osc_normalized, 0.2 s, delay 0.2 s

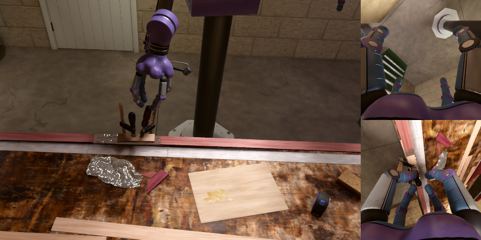R 700 -434 194, 27 -21 -94, 38 -87 31, 38, tips 0 -29 179, 29 0 179, 0 29 179, -29 0 179. L 329 363 399, 0 0 -100, 0 -100 0, 195, tips 0 110 179, 110 0 179, 0 -110 179, -110 0 179. Camera 1569 -492 942, -71 14 -69, 16 99 4

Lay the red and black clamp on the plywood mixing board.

[0.000, 0.000, 0.000, 0.100, -0.089, -0.360, 0.61, 0.000, 0.000, 0.000, 0.000, 0.000, 0.000, 0.000, 0.000, 0.000, 0.000, 0.000, 0.000, 0.000, 0.000, 0.000, 0.000, 0.000, 0.000, -1.00, 0.000, 0.000, 0.000, 0.000, 0.000, 0.000, 0.000, 0.000, 0.000, 0.000, 0.000, 0.000]
